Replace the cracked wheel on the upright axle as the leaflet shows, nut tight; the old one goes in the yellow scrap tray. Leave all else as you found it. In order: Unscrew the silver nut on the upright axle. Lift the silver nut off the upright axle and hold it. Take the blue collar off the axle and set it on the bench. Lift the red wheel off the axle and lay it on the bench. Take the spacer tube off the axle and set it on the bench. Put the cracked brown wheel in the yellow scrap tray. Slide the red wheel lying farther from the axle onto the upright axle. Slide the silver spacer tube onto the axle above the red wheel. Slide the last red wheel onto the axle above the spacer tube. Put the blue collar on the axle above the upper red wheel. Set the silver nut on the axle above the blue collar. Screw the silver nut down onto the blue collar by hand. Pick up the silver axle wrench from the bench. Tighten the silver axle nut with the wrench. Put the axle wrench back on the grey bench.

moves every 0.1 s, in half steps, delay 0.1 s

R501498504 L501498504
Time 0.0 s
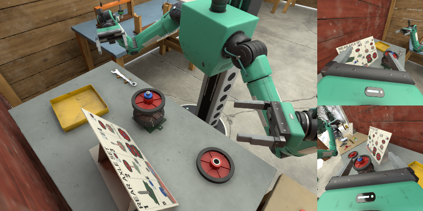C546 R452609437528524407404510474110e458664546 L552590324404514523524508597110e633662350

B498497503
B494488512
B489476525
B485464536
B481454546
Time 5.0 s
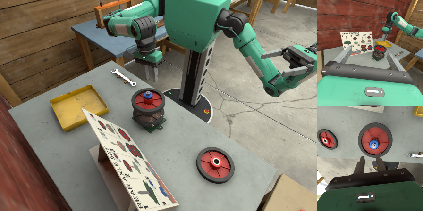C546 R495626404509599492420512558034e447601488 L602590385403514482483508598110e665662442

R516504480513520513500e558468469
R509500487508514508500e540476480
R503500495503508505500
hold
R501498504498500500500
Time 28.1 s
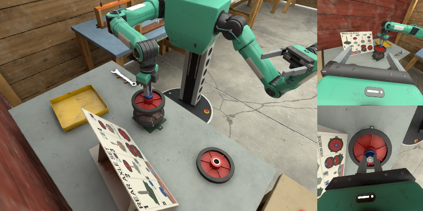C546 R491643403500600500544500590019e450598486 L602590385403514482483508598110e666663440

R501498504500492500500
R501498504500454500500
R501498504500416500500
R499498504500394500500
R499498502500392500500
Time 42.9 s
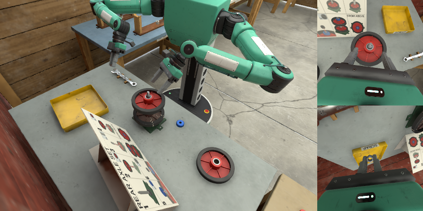C546 R438653468473578444571477434018e405610578 L498635405438574476463500593073e621614398

hold
hold
L489518497
L475536490
L466552486
L464556486
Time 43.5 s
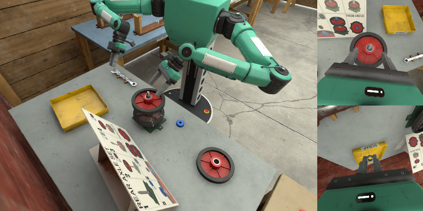C546 R438652469473578444571477433018e405610578 L496639404438574475463500593073e619616398

L471550491
L483536496
L493518498
hold
hold
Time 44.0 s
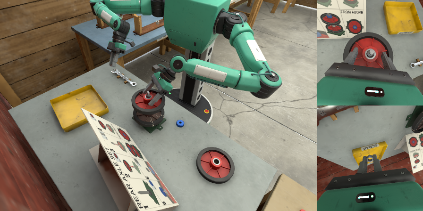C546 R438653468473578444571477434018e405610578 L489650401438574475463500593073e614622398

L502498501500500500460
L502498501500500500460
L502498501500500500460
L502498501500500500490
L502498501500500500490
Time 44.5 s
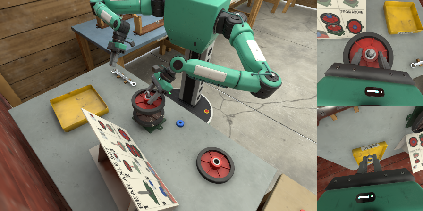C546 R438653468473578444571477434018e405610578 L489650401438574475463500593047e614622398

L502498501500500500490
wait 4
L502476501e497482497
L502450501
L502418500498500500500
L503402497
L510398483498496500500
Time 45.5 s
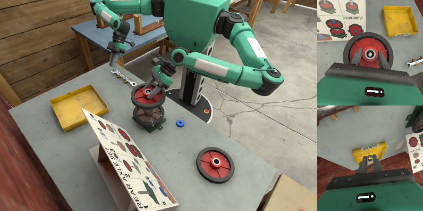C546 R438653468473578444571477434018e405610578 L489639401438575475463500593047e613617397

L520412462500492502500
L531452433500488502500
L540498412500484500500e536500504
L545524405498482500500e545510506
L545528405499482502500e541510507
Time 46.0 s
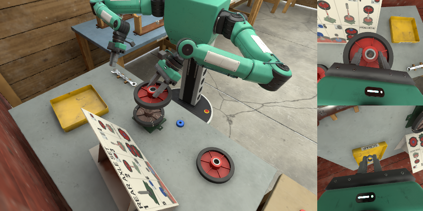C546 R438653468473578444571477434018e405610578 L497628382441574468453500588047e620611397

L545532407500482500500
L544538409500484500500
L536552421498486500500
L533570432498486500500
L524586455500490500500
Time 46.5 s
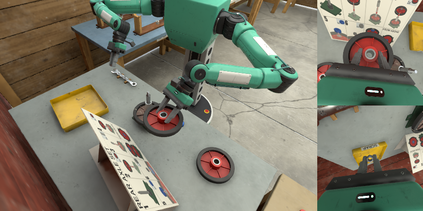C546 R438652468473578444571477434018e405610578 L507640361446574461442500581047e626615399

L515598476500494500500
L506604492e504538507
L502604500e498538507
L501600504e496538507
L501592506e494538508
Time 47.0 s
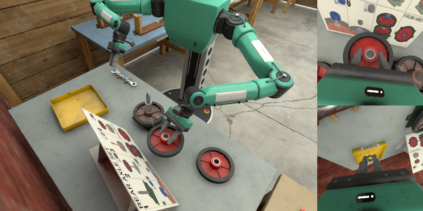C546 R438653468473578444571477434018e405610578 L509670355447574459438500579047e628626401

L501570506e493530506
L501548504
L501528504
L501518504
L503508503
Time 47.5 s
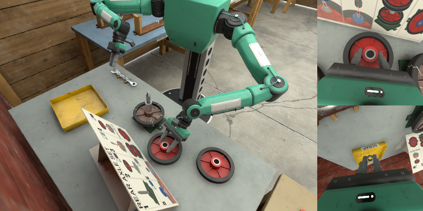C546 R438653468473578444571477434018e405610578 L509683356447574459438500579047e628631402

hold
hold
hold
L500500502500500500525
hold
hold
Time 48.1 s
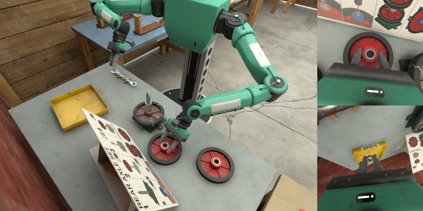C546 R438653468473578444571477434018e405610578 L509683356447574459438500579058e628632402

hold
L502496501
L510476508
L518452516
L532432531
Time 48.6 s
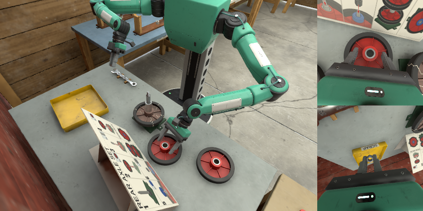C546 R438653468473578444571477434018e405610578 L510681357447574459438500579072e628632403

L540424548500502500497
L530430573500508500500e538468505
L511442596500512500487e523474503
L493450607501514498500
L480454606501516498500
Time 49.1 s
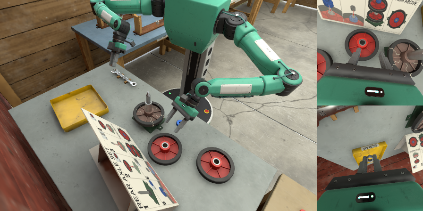C546 R438653468473578444571477433018e405610578 L516663377445574462444500583057e639623404

L467450603501518498500
L458448597501520498500
L447446587501520498500e440486480
L444448573502518500500e434484481
L449460552502514500500e439484484
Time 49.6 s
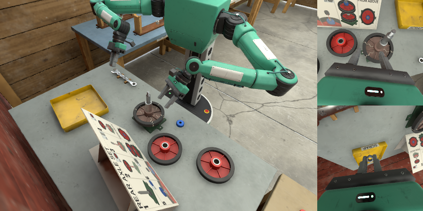C546 R438652468473578444571477433018e405610578 L506651399441576472457501590057e631621401

L460470532502512500500e452488489
L479484515e472496494
L495492505500502500500e489502498
L502498501
hold
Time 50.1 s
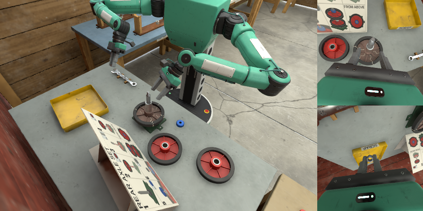C546 R438653468473578444571477434018e405610578 L499646404440576476463500593057e621619398

hold
hold
hold
L500498502
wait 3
L489518497
L475536490
L466552486
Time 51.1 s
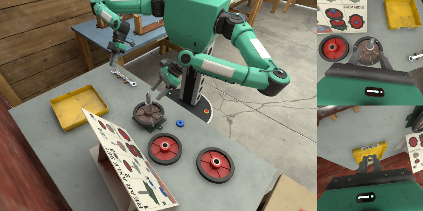C546 R438652469473578444571477434018e405610578 L498647404440576476463500593057e620620398

L464556486
L471550491
L484536494
L495518497
L500506502
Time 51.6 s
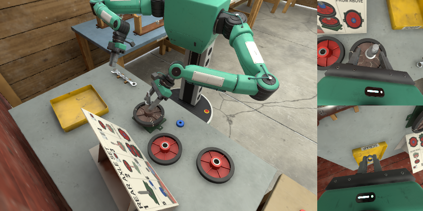C546 R438653468473578444571477434018e405610578 L489660401440576476463500593057e614627399

hold
L502498501500500500460
L502498501500500500460
L502498500500500500460
L502498500500500500468
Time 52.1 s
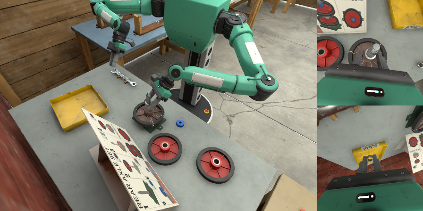C546 R438653468473578444571477434018e405610578 L489661401440576476463500593031e614627399

hold
hold
L502476501
L502452501e497476495
L500424502e492462492
L500406500e487454491
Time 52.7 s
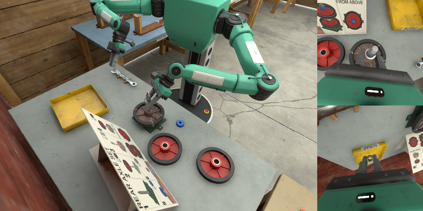C546 R438653468473578444571477434018e405610578 L489657401440576476463500593031e613625398

L502394500e486448491
L502394501e488452493
L500392508498502500500e482452494
L495402522498504500500e476454495
L487440557500510500500e470468497
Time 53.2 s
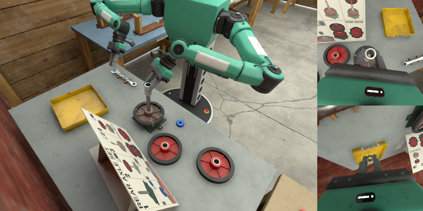C546 R438652468473578444571477434018e405610578 L489631401440576477464500593031e610612396

L480484587500516500500e459490500
L477518602500520500500
L476528605500520500500
L477536600500520500500
L480548595500520500500
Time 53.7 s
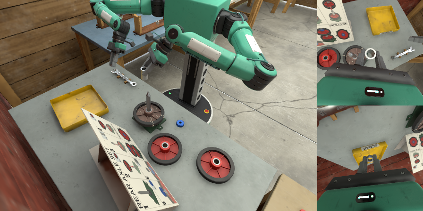C546 R438653468473578444571477434018e405610578 L484627422437576485477500597031e601610396

L484564580500516502500
L489582564500512502500
L495594540502508500500e492554508
L498600519502504500500e502556510
L501604506e511562512
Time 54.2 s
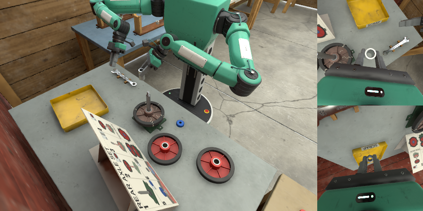C546 R438653469473578444571477434018e405610578 L479648441436576493490500600031e593624399

L503602503e515560513
L504596501e515554513
L504590501e513550513
L502572501e509540512
L502548501e506526509
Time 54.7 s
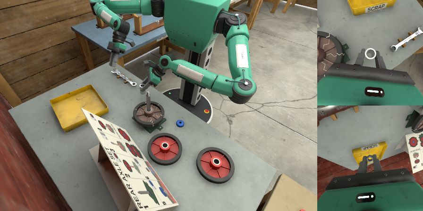C546 R438653469473578444571477434018e405610578 L479673442436576494490500600031e596636401

L502530501
L504522499
L502510500
hold
hold
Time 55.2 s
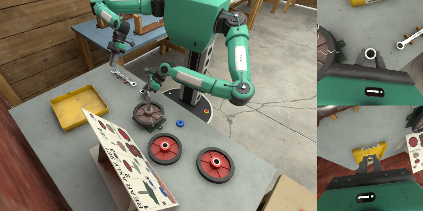C546 R438652469473578444571477434018e405610578 L479681442436576494490500600031e597640403

L502498500500500500500
hold
hold
hold
L502498501500500500526
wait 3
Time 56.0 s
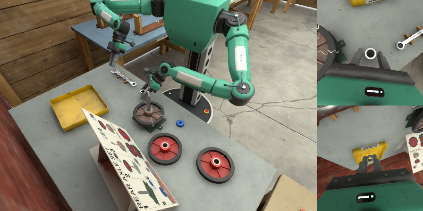C546 R438653468473578444571477434018e405610578 L479681442436576494490500600057e597640403

hold
L507484502
L517468502
L533448502
L548436503500500500503
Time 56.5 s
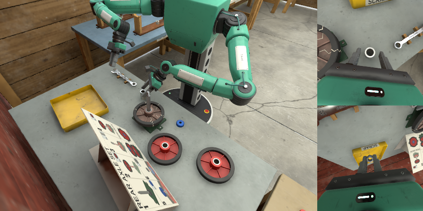C546 R438653468473578444571477434018e405610578 L481677442436576493490500600057e598639402

L562438491500496502500
L571450470499490504513e576466490
L568464442499484504500
L553472421499480504500
L535478407499478504500
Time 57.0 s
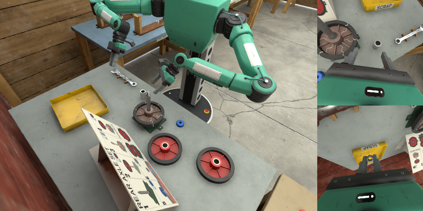C546 R438652469473578444571477434018e405610578 L497664434434574488482500598073e614631400

L518480405498480507500
L504482406497482505500e531482501
L495482413499484504500e514482499
L489486431499488504500
L490490451499492502500
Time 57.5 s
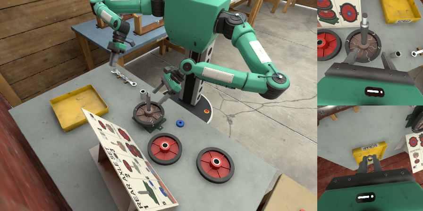C546 R438653468473578444571477433018e405610578 L499659408434571475465500594073e626626400

L496494474
hold
hold
L500498502500498500500
hold
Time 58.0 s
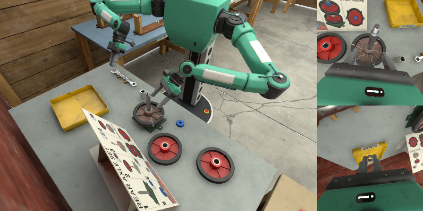C546 R438652468473578444571477434018e405610578 L499658405434571474463500593073e626626400

hold
L489518497
L475538492
L466554488
L463556484
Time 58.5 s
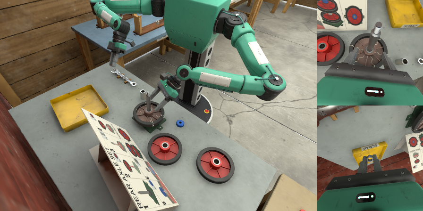C546 R438652468473578444571477433018e405610578 L495664403435571474463500593073e623628400

L471550491e474524502
L484534494e484514502
L495518497e492510502
Le496504501
hold
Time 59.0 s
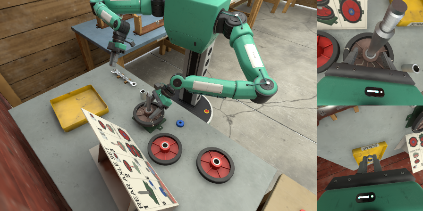C546 R438653468473578444571477434018e405610578 L489674401435571474463500593073e617634401

L500496502500500502460
L500498502500500500460
L502498501498500500460
L502498501498500500460
L502498501500500500490
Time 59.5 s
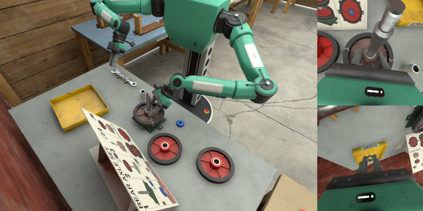C546 R438653468473578444571477434018e405610578 L489674401434571474463500593047e617634401

L502498501500500500490
L502498501500500500490
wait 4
L502476501
L502452501
L502420501
L502400501e495452487
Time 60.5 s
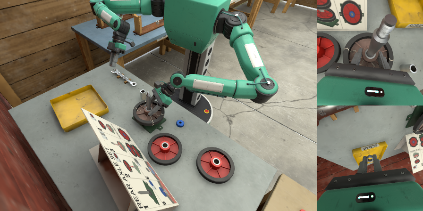C546 R438653468473578444571477434018e405610578 L489670401435571474463500593047e617632401

L502390500e492444485
L502386500e491446488
L502390500e489452490
L498388500e486452491
L486396503498502500500e473454492
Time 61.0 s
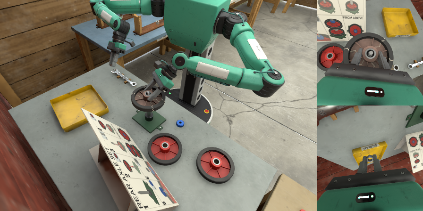C546 R438652468473578444571477434018e405610578 L489643401435571474463500593047e615619397

L467408508498504500500e453456493
L436452516500506502500e431480496
L410496520500510502500e412500501
L398520521499510502500e405512507
L400526520498510500500e406514510
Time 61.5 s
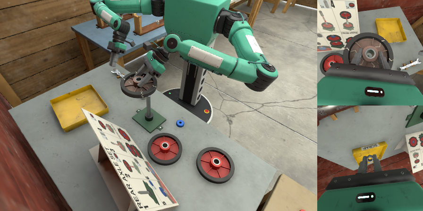C546 R438652468473578444571477433018e405610578 L477626403433571477468500595047e601611396

L401526524498510500500e405512515
L401530524500510502500e408518520
L402524522500510502500e412516526
L402526522499512502500e411514530
L402530522499512502500e410514534
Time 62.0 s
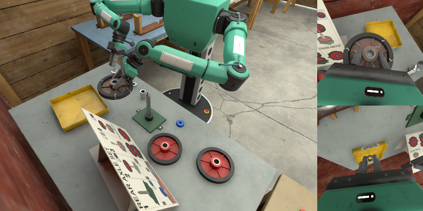C546 R437652468473578444571477434018e405610578 L449634408432571484476500597047e576614401

L404530521499510502500e410510538
L402526522500510502500e408512547
L402526522500510502500e406510554
L404526521499510502500
L404528521499510502500
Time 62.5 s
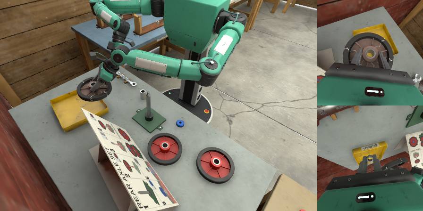C546 R437652468473578444571477433018e405610578 L422643414430571491487499599047e553616412

L404534521498510500500
L410542518498508500500
L433558514499506502500
L457570510499504502500
L483562504499502502500
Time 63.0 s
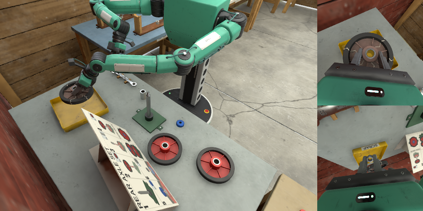C546 R437653469473578444571477433018e405610578 L396657419430571497496500600047e527620436

L497546503
L504522499
hold
hold
hold
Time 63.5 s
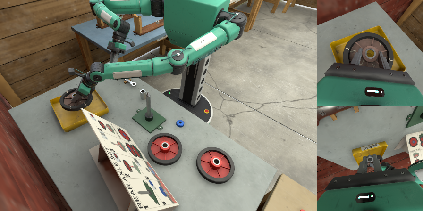C546 R438653468473578444571477434018e405610578 L394666419429571497496500600047e525623439

hold
hold
L508494500
hold
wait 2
L505512503
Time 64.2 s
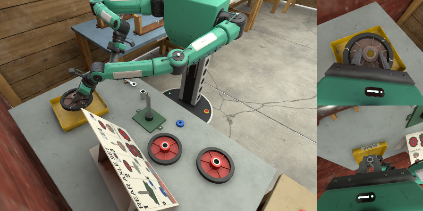C546 R438653468473578444571477434018e405610578 L395666419429571497496501600047e526623438

L505532503
L507550502
L507554502
L505544503
L505528503
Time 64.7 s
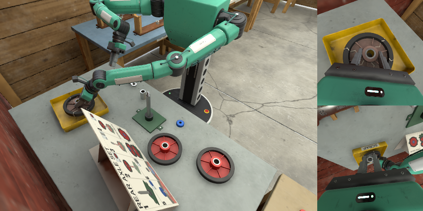C546 R437653468473578444571477433018e405610578 L395679419429571497496500600047e524629443

L506518501
L507514502
hold
hold
hold
L504498501500500500525
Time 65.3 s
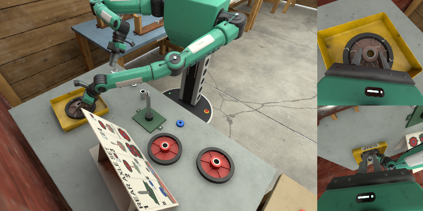C546 R438653469473578444571477434018e405610578 L395683419429571497496500600047e523630445

hold
hold
hold
L513486501
L521464501
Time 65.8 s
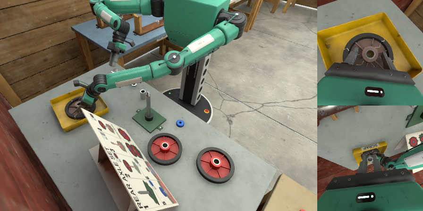C546 R438653469473578444571477434018e405610578 L394683419430571497496500600072e522630446

L539440499
L560424500
L576424492500496500500
L586428479502492500500
L587434469502490500500
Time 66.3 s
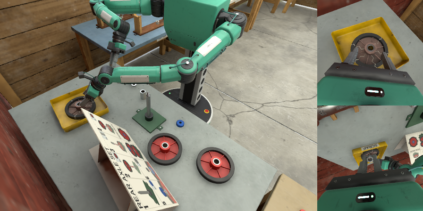C546 R438653468473578444571477434018e405610578 L406668418429571495495501600072e538627426

L590436462502488500500e578484438
L591438459500484500500
L593444459500484500500
L594450457500484500500
L598454454502484500500
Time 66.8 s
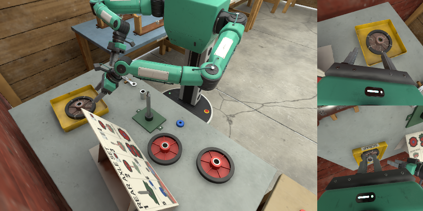C546 R438653469473578444571477434018e405610578 L431651408430570486481501598072e564621406

L600460455502484500500
L602464455502484500500
L604470452500482498500
L605474450500482498500
L604478452500482500500
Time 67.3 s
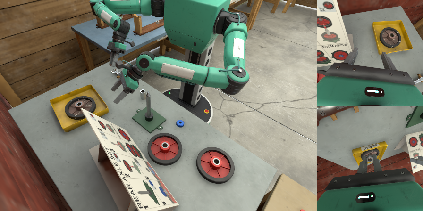C546 R438653468473578444571477434018e405610578 L455643397433570476467500594072e583618399

L606484452500482500500e592490488
L608488451502482500500
L608492451502482500500
L606498452500482500500
L606500452500482498500
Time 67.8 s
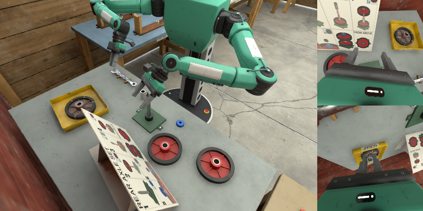C546 R438653468473578444571477434018e405610578 L483639384438570466452500588072e608617397

L608506453500482498500e589494511
L606508454500482500500e588492516
L606512454500482500500
L604518454500484500500
L602524455500484500500
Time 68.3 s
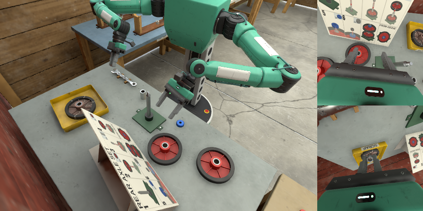C546 R438652468473578444571477434018e405610578 L513641370445570455437500578072e638616402

L602526455500482500500
L601530457500482500500
L599536458500484500500
L597542458500484500500e562490534
L597546458500484500500
